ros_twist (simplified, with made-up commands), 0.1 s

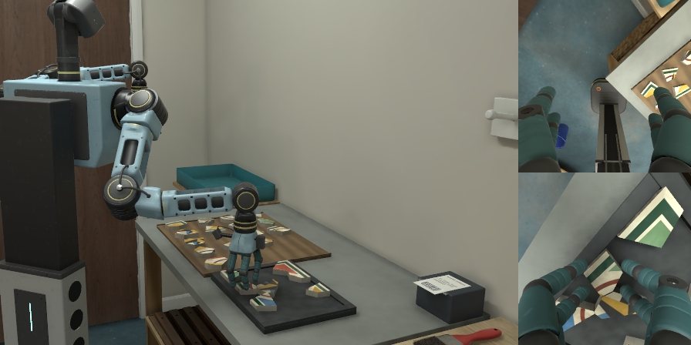R -12 -562 46, 0 0 -100, 100 -4 0, 39, tips 19 -28 131, 19 28 131, -19 28 131, -19 -28 131. L 511 54 327, 0 0 -100, 0 -100 0, 112, tips 19 66 131, 19 -66 131, -19 -66 131, -19 66 131. Base. Camera -1296 -1051 636, 92 33 -22, 34 -94 2

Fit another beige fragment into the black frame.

right_twist: {linear: {x: 0.139, y: 0.032, z: 0.021}, angular: {x: 0.00, y: 0.01, z: 0.86}}
right_gripper: {position: 0.044}
right_thumb: {thumb_x: 0.000, thumb_y: 0.000, thumb_z: 0.000}
right_index: {index_x: 0.000, index_y: 0.000, index_z: 0.000}
right_middle: {middle_x: 0.000, middle_y: 0.000, middle_z: 0.000}
right_ring: {ring_x: 0.000, ring_y: 0.000, ring_z: 0.000}
left_twist: {linear: {x: 0.000, y: 0.000, z: 0.000}, angular: {x: 0.00, y: 0.00, z: 0.00}}
left_gripper: {position: 0.112}
left_thumb: {thumb_x: 0.000, thumb_y: 0.000, thumb_z: 0.000}
left_index: {index_x: 0.000, index_y: 0.000, index_z: 0.000}
left_middle: {middle_x: 0.000, middle_y: 0.000, middle_z: 0.000}
left_ring: {ring_x: 0.000, ring_y: 0.000, ring_z: 0.000}
cmd_vel: {linear: {x: 0.000, y: 0.000}, angular: {z: 0.00}}
